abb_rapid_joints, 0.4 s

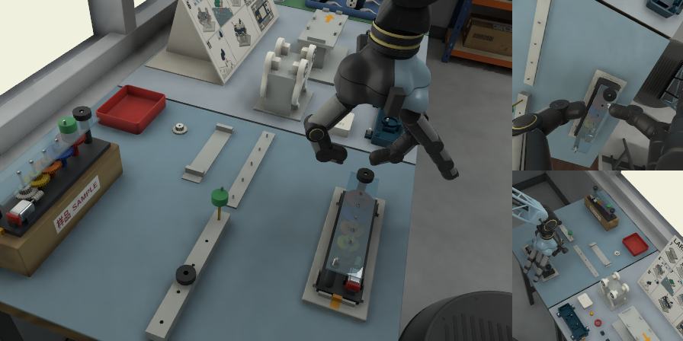R joints -27 19 -21 127 11 36 161, 551 71 102, 1 0 -100, -96 -29 -1, 33, tips 0 -29 157, 30 125 157, 0 27 160, -30 124 157. Torso joints 406. Camera 595 589 502, 15 -74 -66, -96 -26 8
MoveAbsJ [-26.6,18.5,-20.9,127.0,11.2,35.8,160.8], vmax, fine, tool0;
g_MoveTo 32.9;
Set_thumb [0.0,-29.2,157.4];
Set_index [30.3,124.5,157.0];
Set_middle [0.0,27.0,160.2];
Set_ring [-30.3,124.4,157.1];
Set_torso [406.1];

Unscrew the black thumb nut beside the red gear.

MoveAbsJ [-27.2,17.4,-22.5,130.4,12.0,33.6,172.6], vmax, fine, tool0;
g_MoveTo 32.5;
Set_thumb [0.0,-29.1,157.5];
Set_index [30.3,124.4,157.1];
Set_middle [0.0,27.1,160.1];
